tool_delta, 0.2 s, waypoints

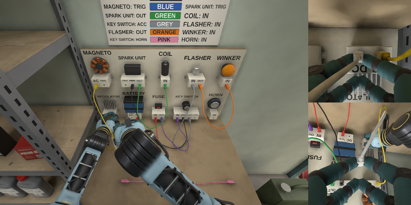R -89 391 316, -27 62 74, -94 0 -34, 5, tips 18 -9 129, 19 12 130, -19 3 130, -19 -6 130. L -225 564 541, 0 28 96, -100 0 0, 4, tips 19 9 127, 19 -12 130, -19 -5 130, -19 4 131. Base. Head 0 41. Camera 1461, 0 65 76, 100 0 0

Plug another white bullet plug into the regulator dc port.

R499498505500501500495t500531479i501454455m500457454r500544454 L500499502501500499513t500508502i500493500m500491500r500511500 B500500500 E500500
